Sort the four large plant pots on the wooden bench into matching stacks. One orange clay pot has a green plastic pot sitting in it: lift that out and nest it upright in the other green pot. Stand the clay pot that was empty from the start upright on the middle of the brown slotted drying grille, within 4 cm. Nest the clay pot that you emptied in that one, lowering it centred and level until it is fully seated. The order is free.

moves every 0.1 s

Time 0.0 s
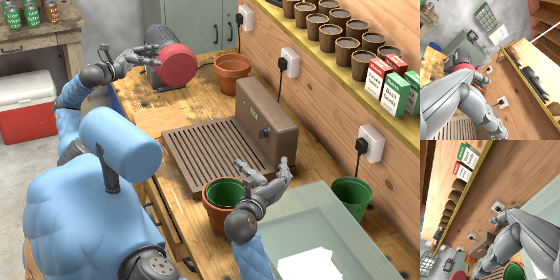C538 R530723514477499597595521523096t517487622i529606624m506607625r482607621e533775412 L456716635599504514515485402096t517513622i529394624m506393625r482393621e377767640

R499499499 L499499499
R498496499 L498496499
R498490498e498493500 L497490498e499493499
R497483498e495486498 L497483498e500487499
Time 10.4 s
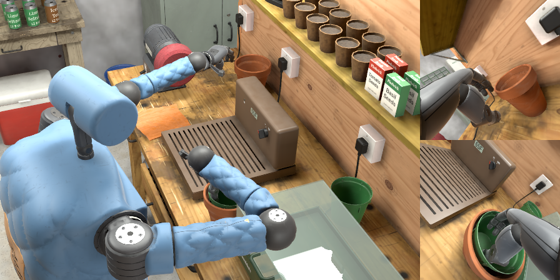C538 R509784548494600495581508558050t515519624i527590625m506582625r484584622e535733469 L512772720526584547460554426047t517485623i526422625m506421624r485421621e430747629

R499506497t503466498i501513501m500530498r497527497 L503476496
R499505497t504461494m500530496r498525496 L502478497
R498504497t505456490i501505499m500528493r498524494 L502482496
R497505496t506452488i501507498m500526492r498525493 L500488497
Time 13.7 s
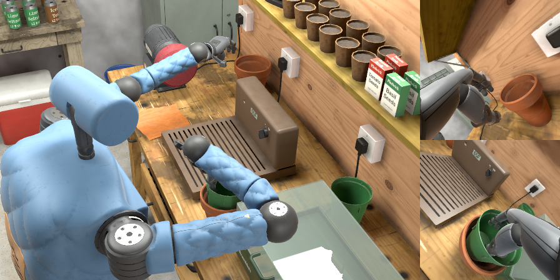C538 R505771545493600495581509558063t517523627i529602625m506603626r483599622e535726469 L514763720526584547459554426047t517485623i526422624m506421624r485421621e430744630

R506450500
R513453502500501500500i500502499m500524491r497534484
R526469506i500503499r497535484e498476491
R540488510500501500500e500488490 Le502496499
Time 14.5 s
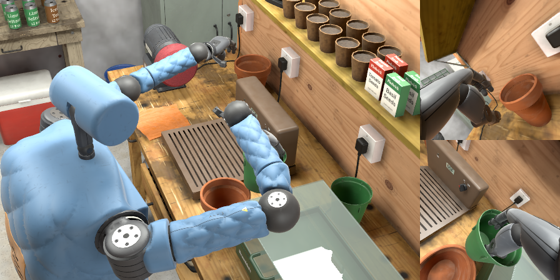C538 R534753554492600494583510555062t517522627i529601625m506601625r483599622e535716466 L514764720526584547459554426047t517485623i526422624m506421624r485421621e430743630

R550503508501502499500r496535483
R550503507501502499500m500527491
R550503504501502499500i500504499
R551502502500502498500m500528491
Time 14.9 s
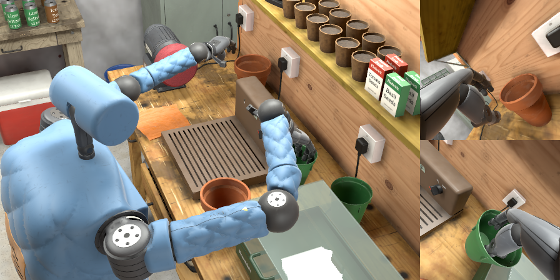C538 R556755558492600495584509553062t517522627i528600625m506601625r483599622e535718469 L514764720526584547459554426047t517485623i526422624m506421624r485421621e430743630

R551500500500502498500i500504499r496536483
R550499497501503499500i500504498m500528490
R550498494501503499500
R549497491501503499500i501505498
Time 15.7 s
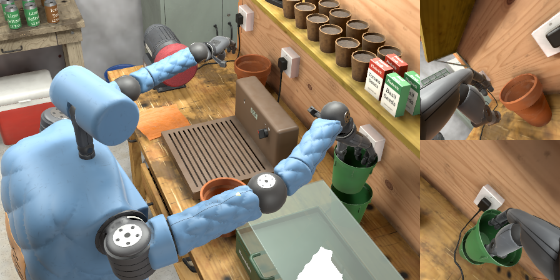C538 R596756555493600496588508547063t517522627i529601625m506602625r483599622e530719484 L514764720526584547459554426047t517485623i526422625m506421624r485421621e429743630

R501508498
Ri501506498m500528490
R498499498i501507497
hold
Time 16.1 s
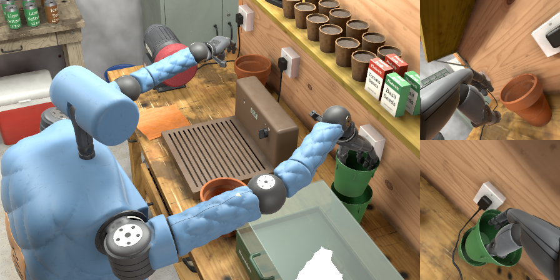C538 R597758555494600496588507547063t517522627i529601625m506602625r483599622e530720484 L514764720526584547459554426047t517485623i526422624m506421624r485421621e429743630

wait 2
Rm500528489
R497499497i501508496
Ri501508496
Ri501508496
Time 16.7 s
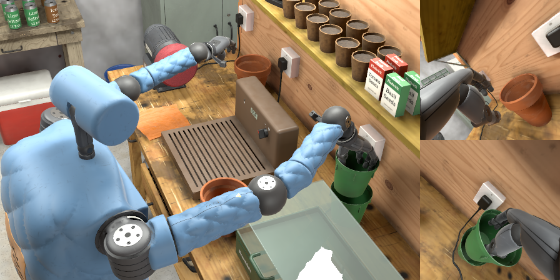C538 R596758555494600496588507547063t517522627i529601625m506602625r483599622e530720483 L514764720526584547459554426047t517485623i526422624m506421624r485421621e429743630

Ri501509496
Ri501509495
Ri501510495
Ri501510495m500528489
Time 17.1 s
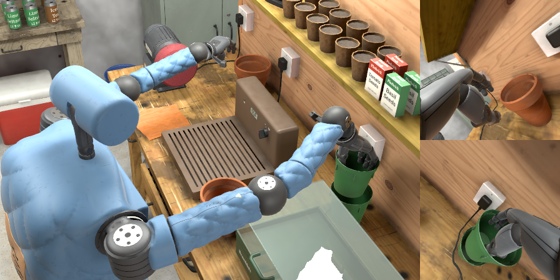C538 R596758555494600496588507547063t517523627i529603623m506602625r483600622e530720483 L514764720526584547459554426047t517485623i526422624m506421624r485421621e429743630

Ri501507498
hold
Ri501506499
Rr497534483
Ri501507498
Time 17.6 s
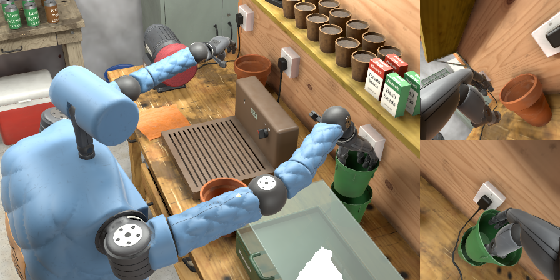C538 R596758555494600496588507547063t517522627i529602624m506602625r483600622e530720483 L514764720526584547459554426047t517485623i526422624m506421624r485421621e429743630

Ri501508497
Rt512436478m500528490
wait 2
Ri501507498
hold
Rt511436479
Ri501506498
Ri500505498
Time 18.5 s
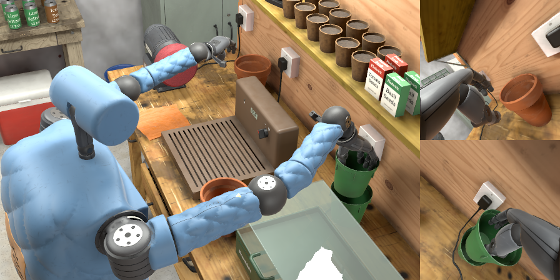C538 R596758555494600496588507547063t517523627i529602624m506603625r483600622e530720483 L514764720526584547459554426047t517485623i526422625m506421624r485421621e429743630

Ri500504498
Ri500503499m500527490
Ri500501500
Ri500499501
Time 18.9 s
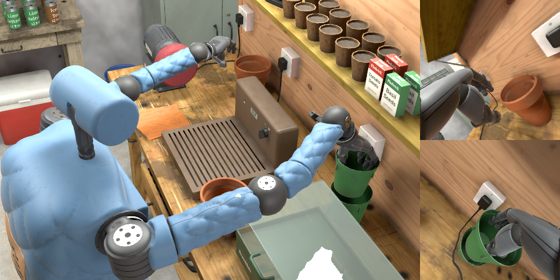C538 R596758555494600496588507547063t517523627i529602624m506603625r483600622e530720483 L514764720526584547459554426047t517485623i526422624m506421624r485421621e429743630

Rt512436479i500498501
Ri500497501
Ri500499501
Ri500501500
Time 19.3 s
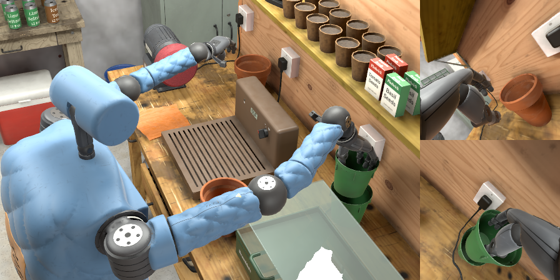C538 R596758555494600496588507547063t517522627i528600625m506602625r483599622e530720483 L514764720526584547459554426047t517485623i526422624m506421624r485421621e429743630

Ri500502500
hold
Rm500527490
hold
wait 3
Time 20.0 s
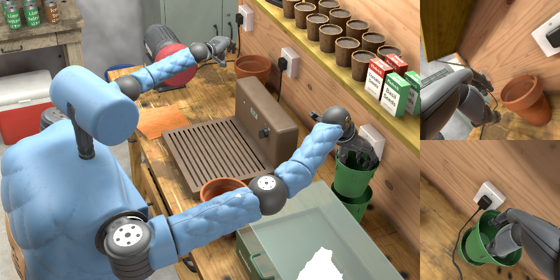C538 R596758555494600496588507547062t517522627i528600625m506602625r483599622e530720483 L514764720526584547459554426047t517485623i526422624m506421624r485421621e429743630

R498505498
R499513499
R500521499500500501500
R499527499
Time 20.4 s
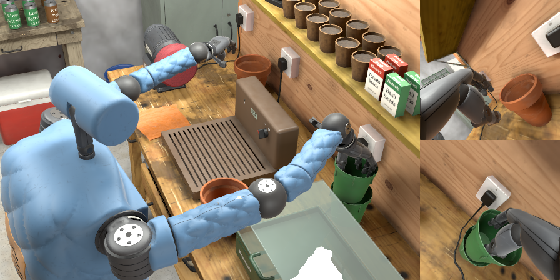C538 R597766556493600496588508547062t517522627i528600625m506602625r483599622e530723484 L514764720526584547459554426047t517485623i526422624m506421624r485421621e429743630

R499529498
R499527497
R498520498500500501500
R498513498
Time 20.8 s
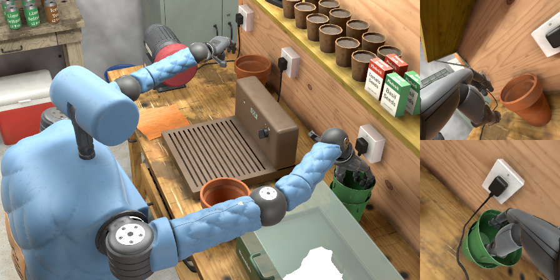C538 R597777556492600496588509547062t517522627i528600625m506602625r483600622e530729484 L514764720526584547459554426047t517485623i526422624m506421624r485421621e429743630

R498510499
R499508498t505465495i500500499m500512496r498517493
R499504498t501495497i499494499m500496499r500500498
Rt500499497i499491499m500489500r501492499
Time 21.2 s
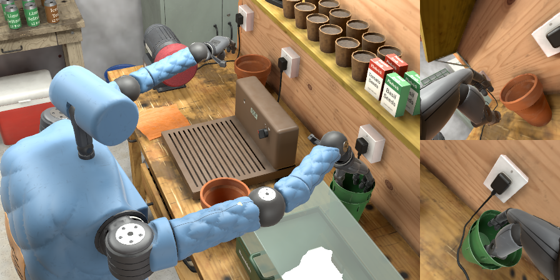C538 R597779556493600496588508547054t518526625i528595626m506598624r483595622e530730484 L514764720526584547459554426047t517485623i526422624m506421624r485421621e429743630

R499502498t500498497m500488500r501490499
Ri499493499m500488500r501489500
R499500498i499489500m500488500r501488500
R499499498i499488500m500488500r501488500
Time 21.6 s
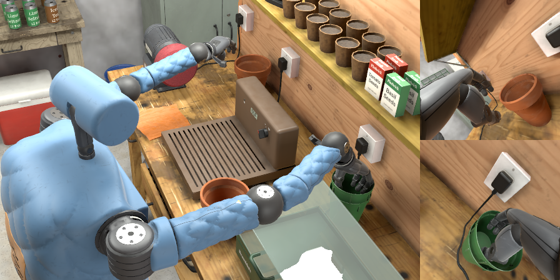C538 R598780556492600496588509547043t517523623i527583625m506582625r484581621e529731487 L514764720526584547459554426047t517485623i526422625m506421624r485421621e430743630

R499498498i499488500m500488500r501488500
Rt500496500i500496500m500497500r500496500
R499498498t501513497i500493499m500498499r500498500
R500498498t502529492i499486497m500494498r500499500
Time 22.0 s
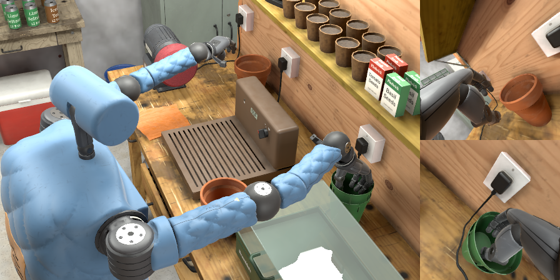C538 R599780557492600496588509547029t518528622i526573624m506575624r485574621e528730489 L514764720526584547459554426047t517485623i526422624m506421624r485421621e429743630

R499498498t504538485i498480495m500490497
R499498498t503525490i499484496m500490498r500497500
R499498498t498475507i501508503m500501502
R498499498e485498524
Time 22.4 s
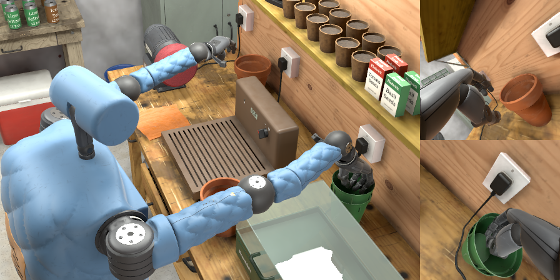C538 R600780557492600496588509547009t518541619i525565623m506567623r485571621e524730494 L514764720526584547459554426047t517485623i526422624m506421624r485421621e429743630

Re488499519
R496499496
hold
hold
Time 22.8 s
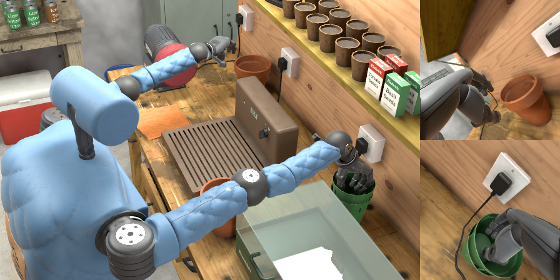C538 R600780557492600496588509547031t517523623i526571625m506570625r485571621e521729499 L514764720526584547459554426047t517485623i526422624m506421624r485421621e429743630

hold
hold
R495492496e514501479
R494484495
R492475491500500499500
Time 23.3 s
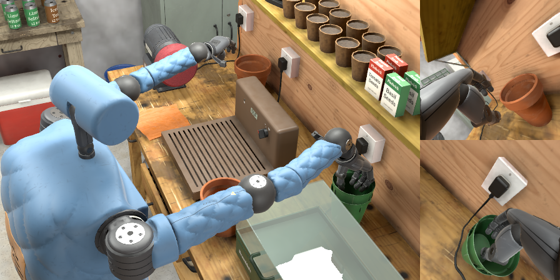C538 R600777557492600496588509547031t517523623i526571625m506570625r485571621e526728492 L514763720526584547459554426047t517485623i526422624m506421624r485421621e429743630

R489464492501500499500t500499500i500501500m500502500r500501500
R487461491502501497500t500493500i501506500m500507500r499507500
R485467489502501495500i501507500m500508500r499508500
R485472487503501495500t500494500
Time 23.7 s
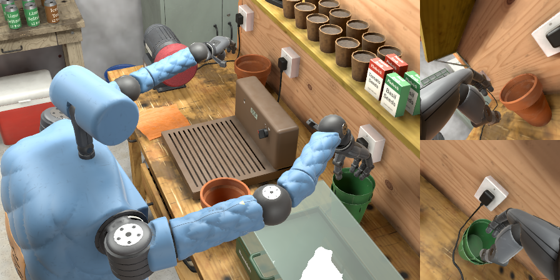C538 R595762553497600498589503546041t517518623i526576625m506576625r485576621e533722476 L514764720526584547459554426047t517485623i526422624m506421624r485421621e429743630

R484471486504501493500
R480468482504502490500
R476465479505502489500
R474463478506502488500
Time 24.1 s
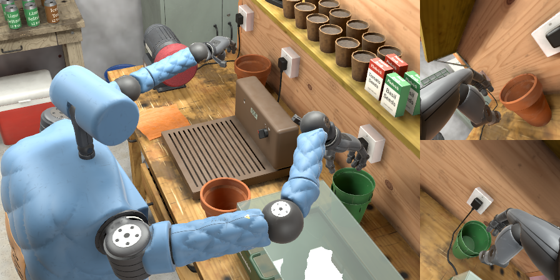C538 R588748546512599505589487543046t517515623i526578625m506579625r485579621e536717458 L514764720526584547459554426047t517485623i526422624m506421624r485421621e429743630

R474462477506503487500
R474461477506503487500
R473461477506503487500
R473461477506503486500
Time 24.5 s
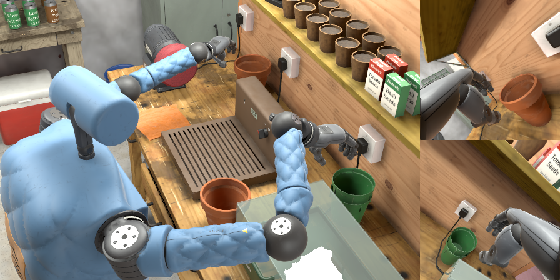C538 R578731536532594514586465536046t517515623i526578625m506579625r485579621e535712442 L514764720526584547459554426047t517485623i526422624m506421624r485421621e430743630

R474462478505503486500
R476465479505503488500
R480470482504502490500
R486478487503501493500
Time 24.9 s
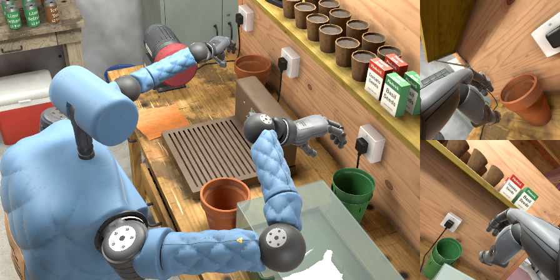C538 R569716527550584520579446529046t517515623i526578625m506579625r485579621e533708433 L514764720526584547459554426047t517485623i526422624m506421624r485421621e430743630

R491486492502501495500
R495493496
hold
hold
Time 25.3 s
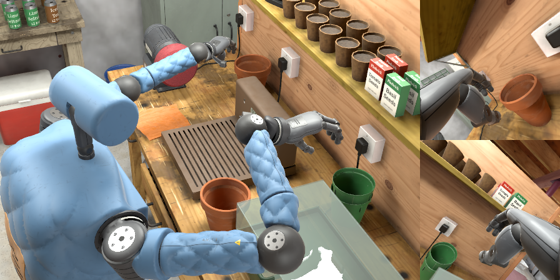C538 R566713525554581521577442527046t517515623i526578625m506579625r485579621e532707431 L514764720526584547459554426047t517485623i526422624m506421624r485421621e430743630

hold
hold
hold
R500499500
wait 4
R499498499
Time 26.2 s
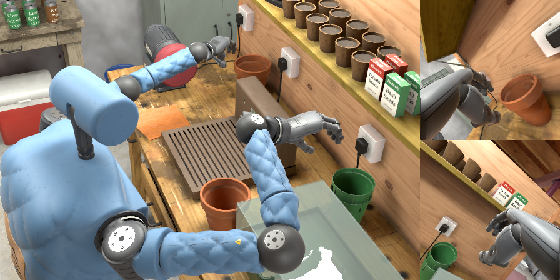C538 R567713525554582521577442527046t517515623i526578625m506579625r485579621e532707432 L514764720526584547459554426047t517485623i526422624m506421624r485421621e430743630

Re502504503 L499497498e502502500
Le501504501
Re502507503 Le501507502
Re502507503 L499496498e501508502
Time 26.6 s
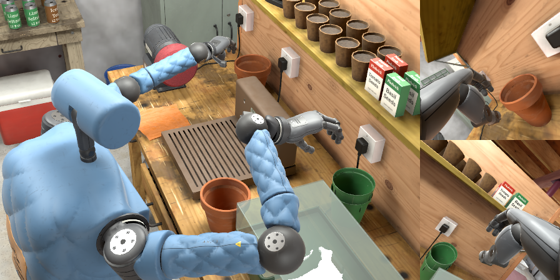C538 R567713525554582521577442527046t517515623i526578625m506579625r485579621e533709432 L514763720526584547459554427047t517485623i526422624m506421624r485421621e429745631

R499497498e502508504 Le501510503
Re502509504 Le501510504
Re503510505 Le502512504
Re503511506 L499497498e502513504
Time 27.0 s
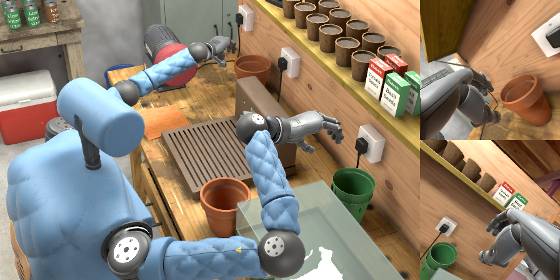C538 R567713525554582521577442527046t517515623i526578625m506579625r485579621e533713434 L514763720526584547459554426047t517485623i526422624m506421624r485421621e428750634

Re503512506 Le502513505
Re503512507 Le503513505
Re503512507 Le504514504
Re504513507 Le504514504
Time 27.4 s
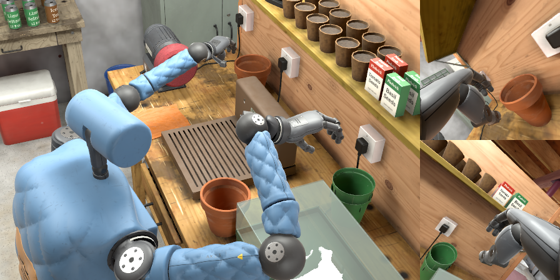C538 R567712525554582521577442527046t517515623i526578625m506579625r485579621e534718436 L514763720526584547459554426047t517485623i526422624m506421624r485421621e428757636

Re504513508 Le504514505
Re504513508 Le505514505
Re503512508 Le506514504
Re503512508 Le506513504
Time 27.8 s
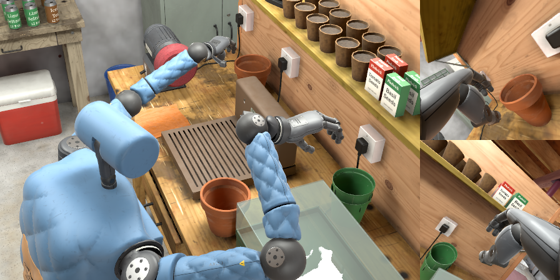C538 R567712525554582521577442527046t517515623i526578625m506579625r485579621e535723439 L514763720526584547459554426047t517485623i526422624m506421624r485421621e428763639

Re503511508 Le506512504
Re503511508 Le506512503
Re503510507 Le506510502
R499499499e503509506 L499499499e506509502
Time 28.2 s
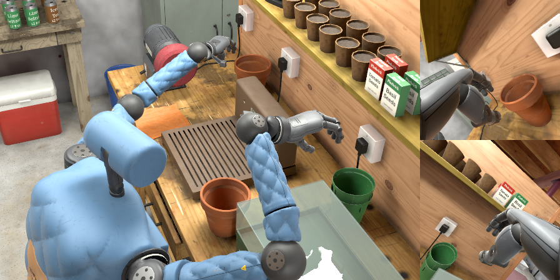C538 R567712525554582521577442527046t517515623i526578625m506579625r485579621e536728442 L514763720526584547459554426047t517485623i526422624m506421624r485421621e430768641

R499500499e503508506 Le506508500
Re503507505 Le505507501
L499499498
L499500499
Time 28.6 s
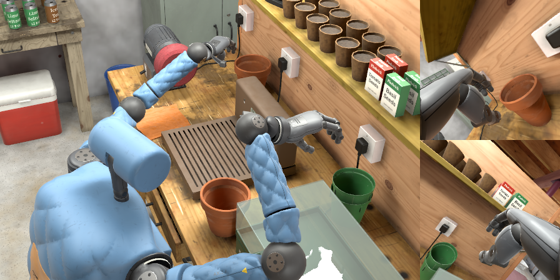C538 R567713525554582521577442527046t517515623i526578625m506579625r485579621e537730443 L514763720526584547459554426047t517485623i526422624m506421624r485421621e430771642

R499499498
hold
hold
hold
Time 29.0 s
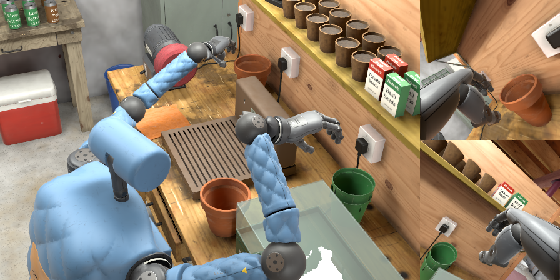C538 R567713525554582521577442527046t517515623i526578625m506579625r485579621e537730443 L514763720526584547459554426047t517485623i526422624m506421624r485421621e430771642

hold
L499499498500501500500
L502499499500503500500
L506500500500505500500
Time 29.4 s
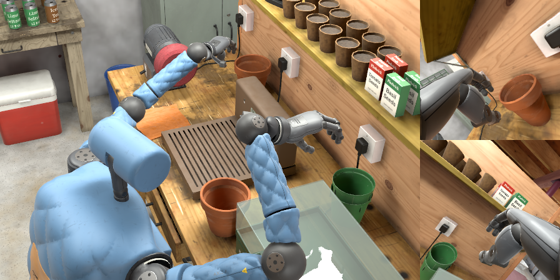C538 R567713525554582521577442527046t517515623i526578625m506579625r485579621e537730443 L514764720527584547458554427047t517485623i526422624m506421624r485421621e430771642

L510501500500508499500
L513501501501510499500
L514501502501511500500
L514501501500511500500
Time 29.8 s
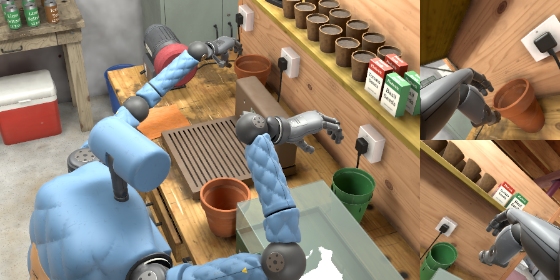C538 R567713525554582521577442527046t517515623i526578625m506579625r485579621e537730443 L520765721534584543448555434047t517485623i526422624m506421624r485421621e434769641

L513501501500511500500
L513501501500511500500
L510500501500508500500
L506500499500505500500
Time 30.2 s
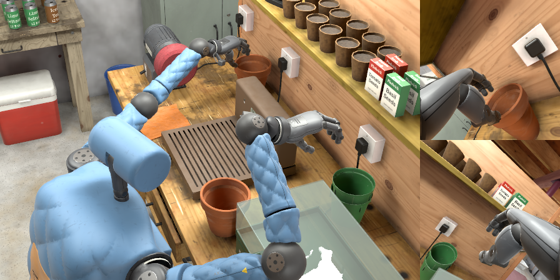C538 R567713525554582521577442527046t517515623i526578625m506579625r485579621e537730443 L526766722540584536438554443047t517485623i526422624m506421624r485421621e443762636

L502499497501503500500
L499499497501501500500
hold
hold
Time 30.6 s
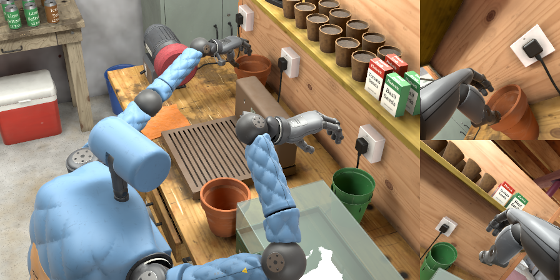C538 R567713525554582521577442527046t517515623i526578625m506579625r485579621e537730443 L528766723541584536437554445047t517485623i526422624m506421624r485421621e446759635

hold
hold
L497500497
L497502497
L498504497
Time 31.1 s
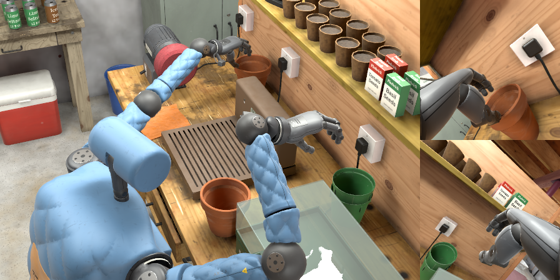C538 R567713525554582521577442527046t517515623i526578625m506579625r485579621e537730443 L527767723541584536437554445047t517485623i526422624m506421624r485421621e445760635

L498505497
L498504496
L498504497
L498504497
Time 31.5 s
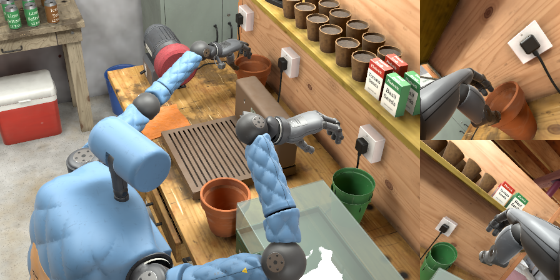C538 R567713525554582521577442527046t517515623i526578625m506579625r485579621e537730443 L527769723541584536437554445047t517485623i526422624m506421624r485421621e444763636

L499504497
L498504497
L498504496
L498504497
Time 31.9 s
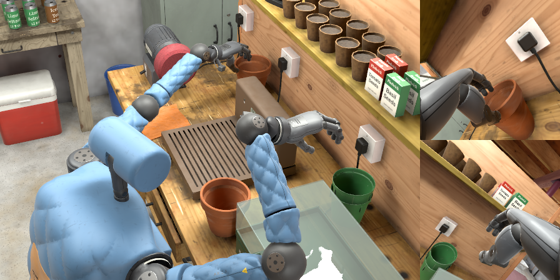C538 R567713525554582521577442527046t517515623i526578625m506579625r485579621e537730443 L527772722541584536437554445047t517485623i526422624m506421624r485421621e442766637

L499504498
L498504497
L498504497
L498504498
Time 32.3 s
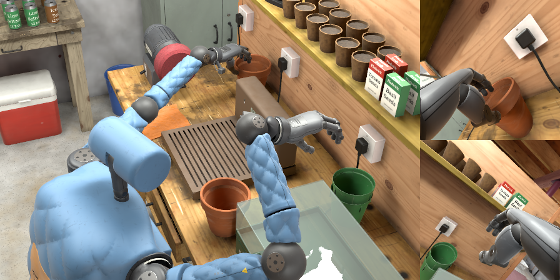C538 R567713525554582521577442527046t517515623i526578625m506579625r485579621e537730443 L527774723541584536437554445047t517485623i526422624m506421624r485421621e442768638

L498504497
L498504497
L498504498
L499503497
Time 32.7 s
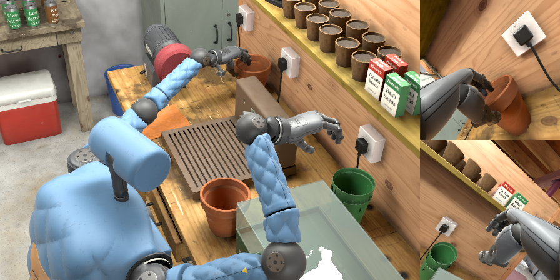C538 R567713525554582521577442527046t517515623i526578625m506579625r485579621e537730443 L527777723541584536437554445047t517485623i526422624m506421624r485421621e441770638

L499503497
L498503497
L498504497
L499504498t500499500r500503500
